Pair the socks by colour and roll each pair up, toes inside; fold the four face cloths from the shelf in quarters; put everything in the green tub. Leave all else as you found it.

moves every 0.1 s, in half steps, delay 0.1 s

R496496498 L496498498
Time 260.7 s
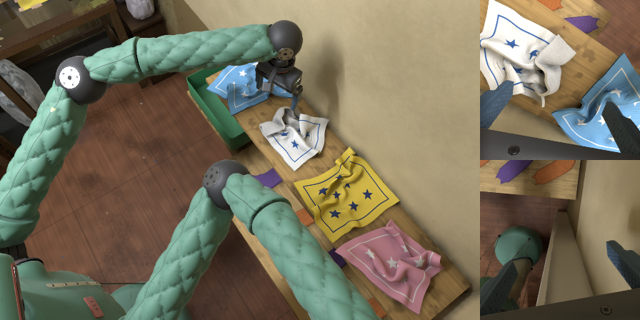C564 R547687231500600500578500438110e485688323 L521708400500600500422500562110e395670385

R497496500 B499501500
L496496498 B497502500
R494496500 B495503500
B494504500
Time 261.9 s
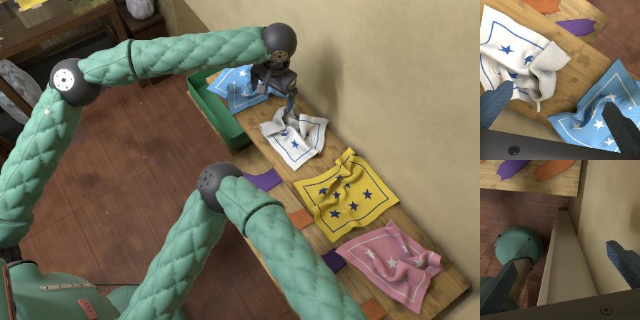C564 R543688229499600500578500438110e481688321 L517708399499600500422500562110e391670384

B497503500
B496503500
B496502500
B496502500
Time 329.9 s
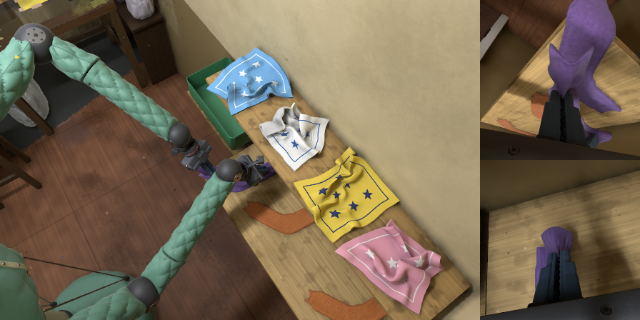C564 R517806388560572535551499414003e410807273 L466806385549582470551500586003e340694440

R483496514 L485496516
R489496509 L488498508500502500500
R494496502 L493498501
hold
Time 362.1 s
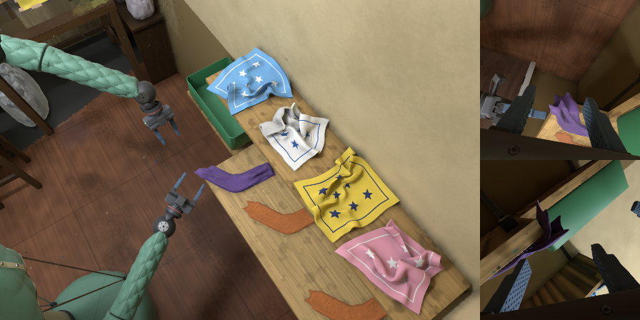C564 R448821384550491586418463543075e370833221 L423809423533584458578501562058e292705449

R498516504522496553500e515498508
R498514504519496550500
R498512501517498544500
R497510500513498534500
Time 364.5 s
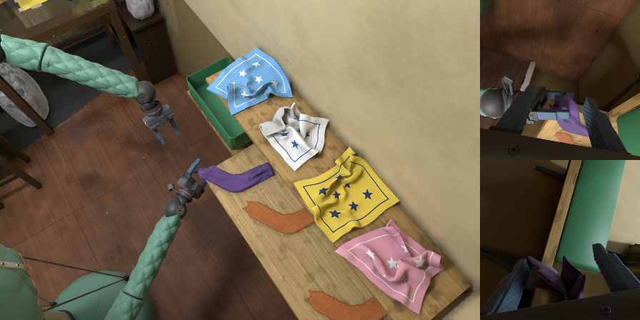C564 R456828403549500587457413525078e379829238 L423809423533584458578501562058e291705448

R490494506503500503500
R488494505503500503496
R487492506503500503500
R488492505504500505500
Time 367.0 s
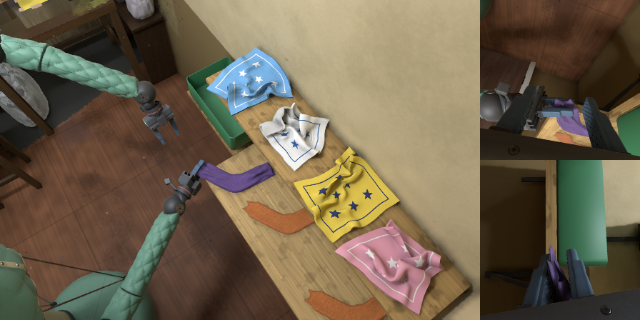C564 R455825404549500587482402510018e377829241 L423809423533584458578501562058e291705449

R505502496503500503500
R503504497503500503496
hold
R500500497500500503497
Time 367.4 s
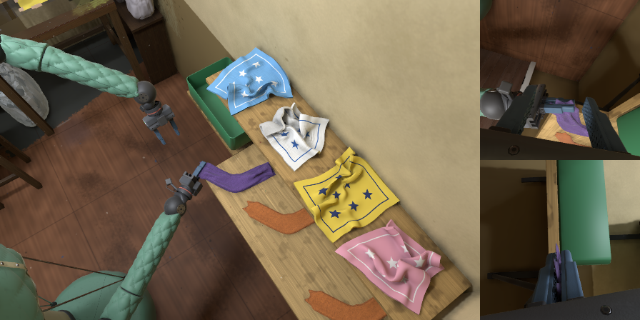C564 R456826404549500587484402509005e375829241 L423809423533584458578501562058e291705449

hold
hold
hold
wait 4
R500490497499500496500 L500494497502500499503
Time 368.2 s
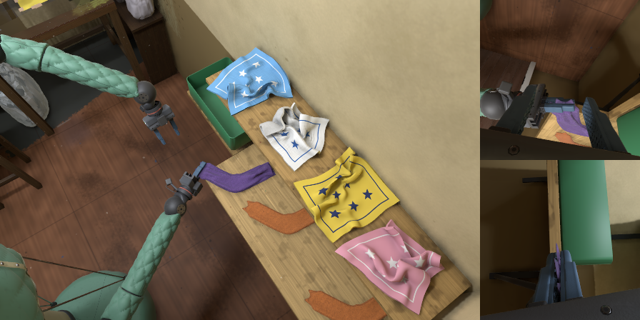C564 R456826404549501587485402509004e376829241 L423809423533584458578501562058e291705449

R500482497498500491500 L500492497502500499505
R500470497497500484500 L500488497500500500500
R500458494497502479500 L500484497
R500446494495502473500 L502478499
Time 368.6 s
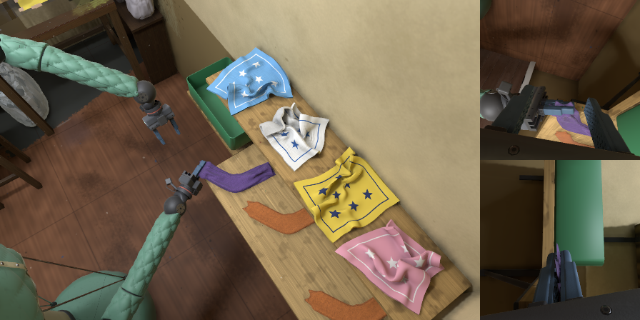C564 R456823404549498587477403511004e377829241 L423808423533584458578500562063e291705449

R499440493494502468500 L502476499499502498503
R502436490493504464500 L503472500
R501436489493504461500 L503470500499502498500
R499438490492506460500 L504466499
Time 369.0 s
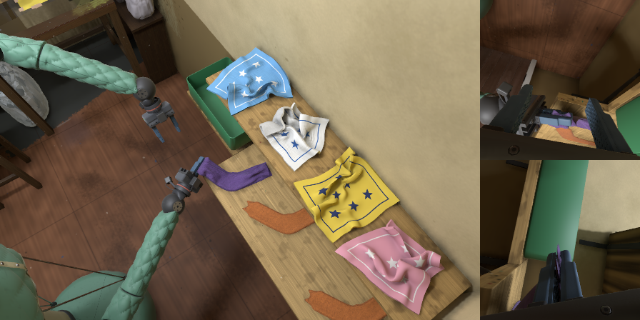C564 R457811403550491586455412517004e378829240 L424803424533584457579500562066e290704449

R499440490490506458500 L504464499497502500504e506492500
R501448489489508459500 L504462499496502498500e506490500
R502454487486508459500 L504458499
R502462490485508458500 L504456499497502497500
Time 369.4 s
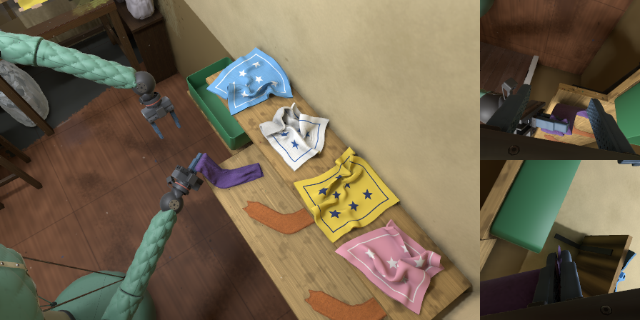C564 R457799401550483585430434528004e379829240 L425795424534582455580501561070e289701449

R505464490484510453500 L504456499497502497503
R505462490481512448500e515494508 L503456500
R508460491477514443500e531494502 L506452500496502498500
R512456490473516438500e532492504 L507452499
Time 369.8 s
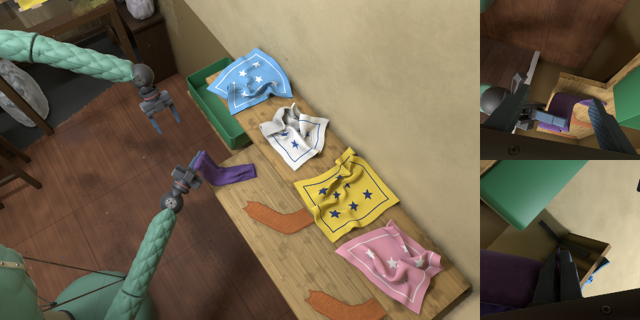C564 R458792399550477584416463540004e380829239 L426787425535581453580500560073e287700449

R511454491471518433500e535492504 L507452499497502497503
R512450490471520427500e551488498 L506450500497502497500
R512450490470520425500e560486496 L503452500497502497500
R512448492467522422500e563484496 L503452500497502497500
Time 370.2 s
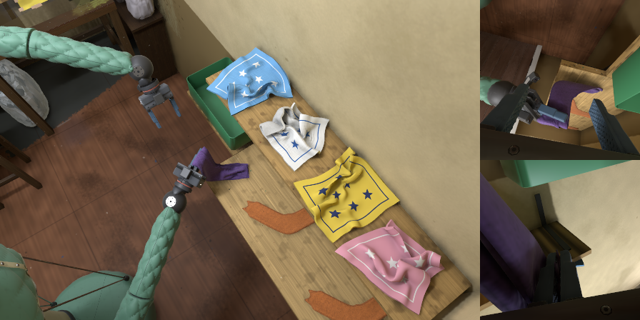C564 R460784398548470583417517554004e389827237 L427778425535579450581500558076e286698449

R512450492467524422500e561482497 L504454499496502498504
R512450492469526421500e554482501 L506454500496502498500
R509450492469528421500e545484503 L506454500
R509452492469528424500e538486507 L504458499497502497500
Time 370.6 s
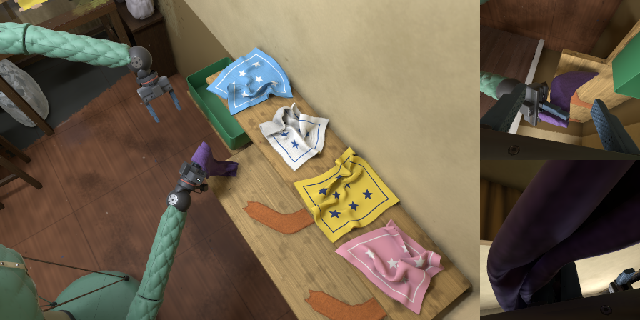C564 R463774397544464582453569555004e400825235 L428769426536577448582501557080e286695449

R509454492469528424500e532488509 L504458499497502497503
R509456492471528427500e526488512 L503460500
R509458495473528429500e522488513 L504462499499502498500
R509462495475526434500 L504466499
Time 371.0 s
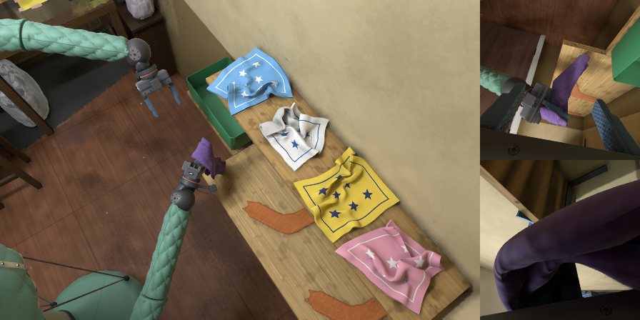C564 R465764396539459582515591539004e404823236 L429760426537576446583500556083e285693449

R508466493476526439500 L504468499496502498503
R508470493480524446500 L502470499
R505472496482522452500 L502474499
R505474496486518459500 L500478497
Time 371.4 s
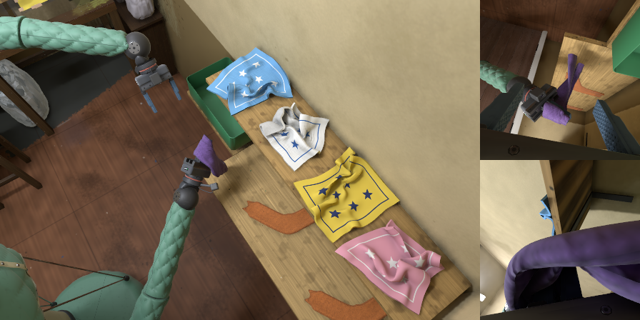C564 R467758396536456582556581519004e405822238 L430754427537575445583501556086e285692448

R503480495488514468500 L502482496499500498504
R502486496492510478500 L500486497
R500490497495506485500 L500490497
hold
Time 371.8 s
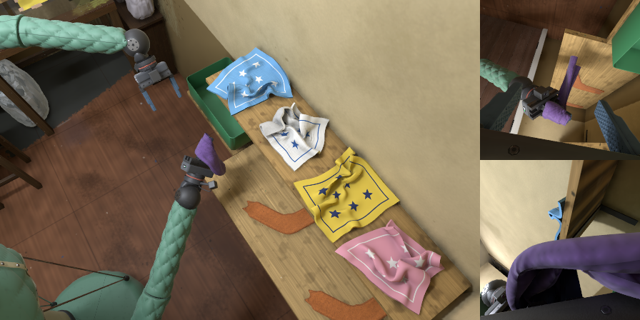C564 R468756396535456582570571509004e406822238 L430752427537574444583500556090e285692448

hold
hold
hold
R499494496499500498500
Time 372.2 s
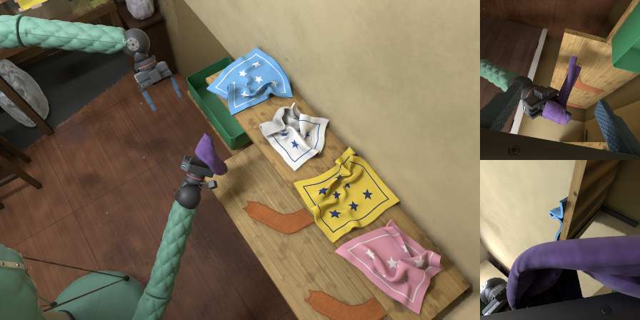C564 R468756396534455583571570508004e407821238 L431752427537574444583500556090e285692448

hold
hold
hold
hold
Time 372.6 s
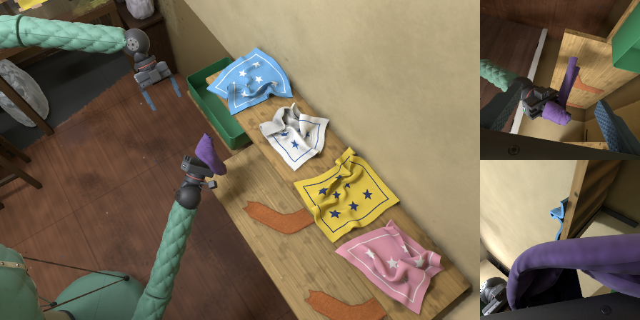C564 R468756395534456583571570508004e406822238 L430752427537574444583500556090e285692448

hold
hold
hold
hold
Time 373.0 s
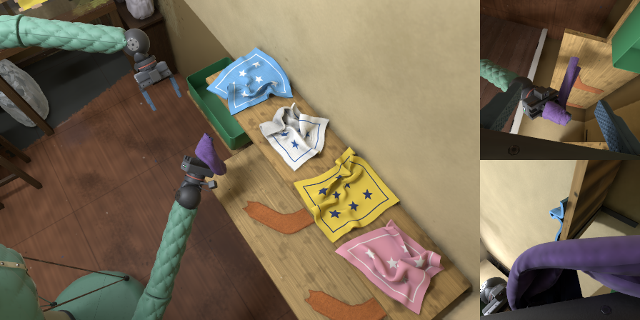C564 R468756395534456583571570508004e406821238 L431752427537574444583500556090e285692448

hold
hold
R499498498499502496500
R499500498496506490500
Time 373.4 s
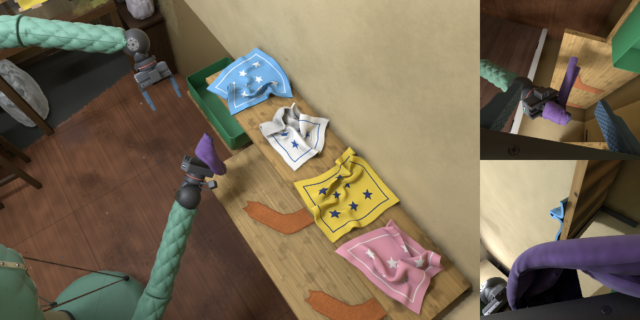C564 R468756396534456583572569507004e407821238 L431752427537574444583500556090e285692448

R499500498493510482500
R497502497489512475500
R497504497485516468500
R499506496483520459500
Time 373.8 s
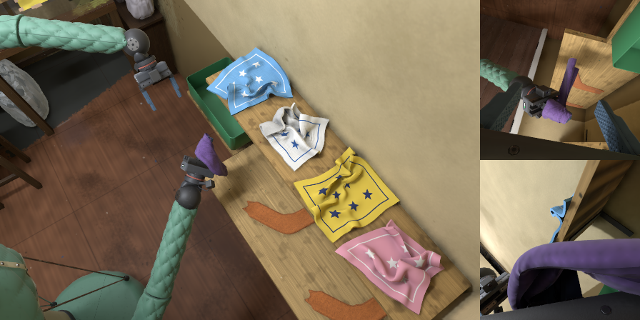C564 R468757396534456583581559498004e406822238 L430752427537574444583500556090e285692448

R499506498479524452500
R500508497478526447500
R497510497476528444500
R497514497473530438500
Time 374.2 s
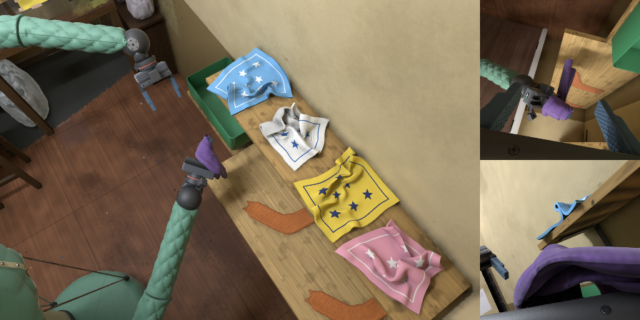C564 R468759396533456584594525476004e406822237 L431752427537574444583500556090e285692448

R497514497474530436500
R500514497472532431500
R500514497471532433500
R499514498471532433500
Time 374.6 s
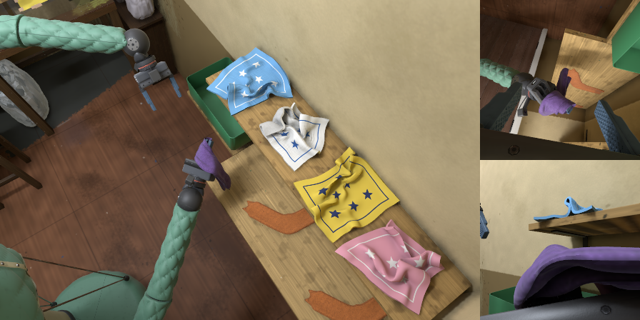C564 R468763396532458585582467453004e406822236 L431752427537574444583500556090e285692448

R497514497472532431500
R497516497472532431500
R499516498472530434500
R499514498474528436500
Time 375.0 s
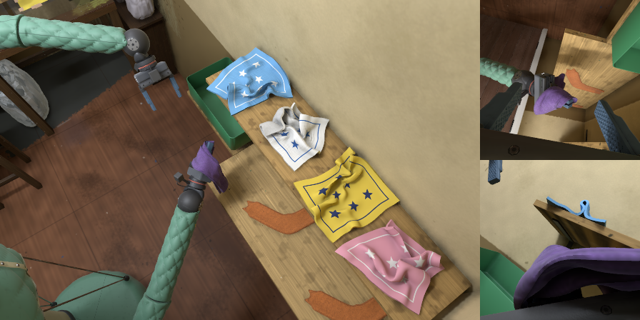C564 R467767396531460586548429449004e405823235 L430752427537574444583500556090e285692448

R500512497476526439500
R500512497479524445500
R500510497480522449500
R500510497481518453500
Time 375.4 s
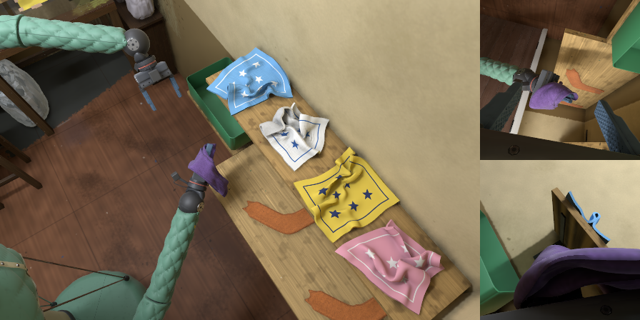C564 R468770396531462587499408461004e405823234 L431752427537574444583500556090e285692448

R500508497483516462500
R500506497488512471500
R499502498492508478500
R500500497495506485500
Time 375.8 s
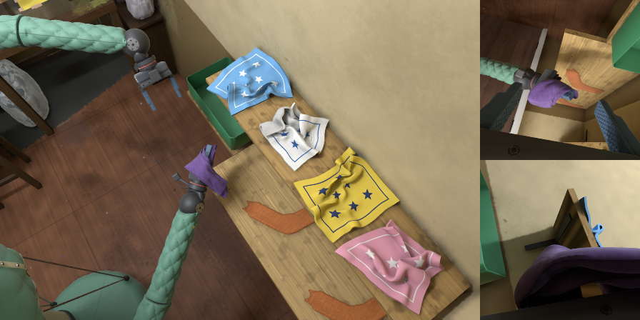C564 R468772396530464588476408470004e405823233 L431752427537574444583500556090e285692448

R500498497
R499498496499502498500
hold
hold
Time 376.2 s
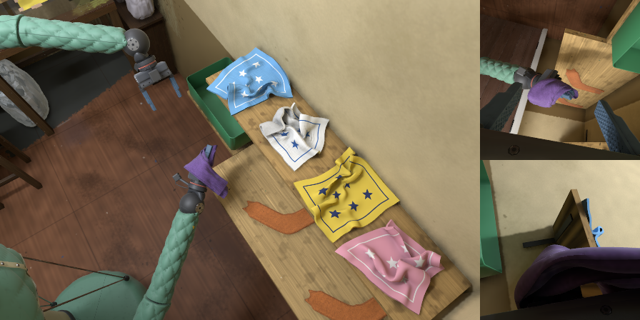C564 R468773396531464588471408473004e404823233 L431752427537574444583500556090e285692448

hold
hold
hold
hold
R499496498
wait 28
R500496497
R500492497 Le517498501
R500488497e509486508 Le517492501
R499482496e511486506 Le517492501
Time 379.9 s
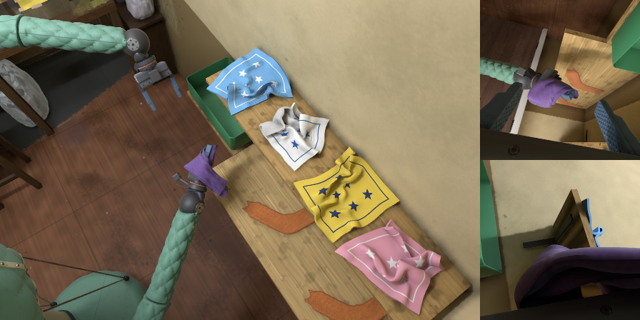C564 R468772396531464588471408473004e404822234 L431752427537574444583500556090e285692448

R499480496e509484508 Le517496501
R500470497e506472510 Le517488501
R499470498e504468510 Le518486500
R499468498e504466510 L497500497e520486501
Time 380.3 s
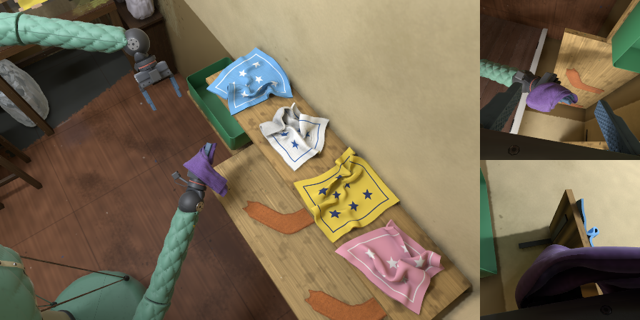C564 R468768396531464588471408473004e405819233 L431752427537574444583500556090e285689449

R500462497e504460510 Le520482501
R499460496e505458509 Le521482500
R499456496e505456509 L500496497e521480500
R500454497e504454510 Le521480500
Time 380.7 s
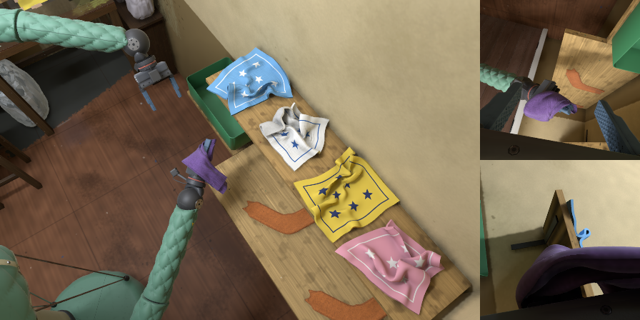C564 R468761396531464588471408473004e405812233 L430752427537574444583500556090e286684449

R500452497e505452512 Le523478502
R500454497e506454510 Le521478500
R499452496e506454510 Le521480500
R499450496e506454510 Le523480499
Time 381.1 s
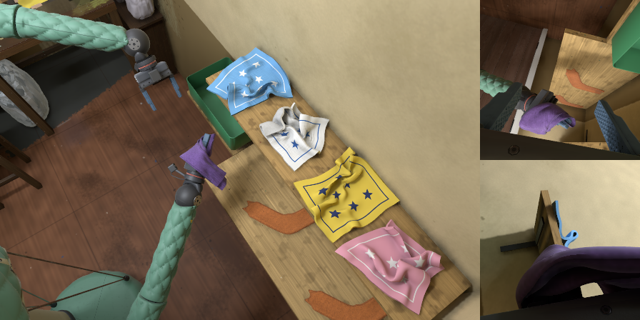C564 R468752396531464588471408473004e405803233 L431752427537574444583501556090e288678449

R497450497e506454510 Le524480500
R499450498e508452512 Le524482500
R500454497e505454512 Le523482499
R500456497e505454512 Le523482499
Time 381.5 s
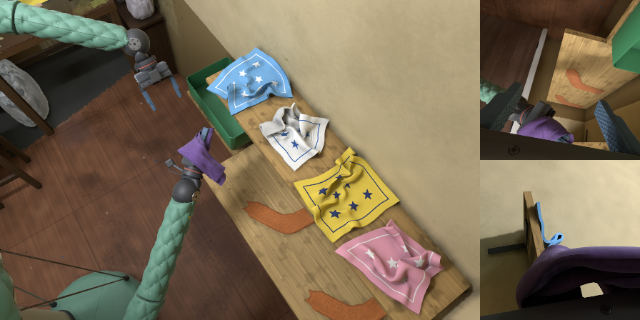C564 R468742396531464588471408473004e406794233 L431752427537574444583501556090e289672449

R499458496e504454510 Le523482499
R499460496e504454510 Le526480499
R499464496e502458511 Le526482499
R500466497e503462513 Le523488499
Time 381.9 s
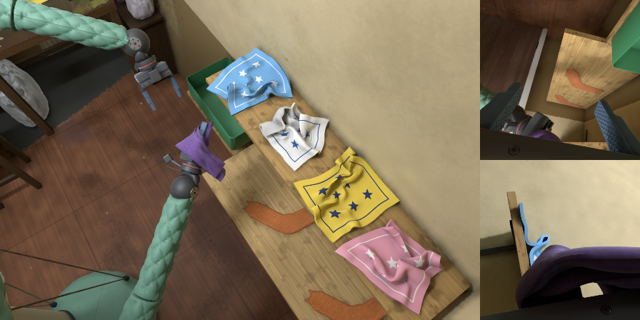C564 R468734396531464588471408473004e405785233 L431752427537574444583501556090e291667449

R500472497e505470512 L499494496e521494497
R499476498e505474512 Le520496499
R497480497e505480512
R499484496e506484510
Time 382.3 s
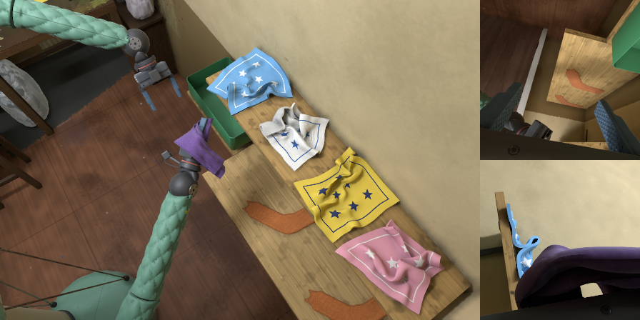C564 R468728396531464588471408473004e405779233 L430752427537574444583501556090e292663448

R499490496e506490510
Re506492513 L500494497
hold
hold
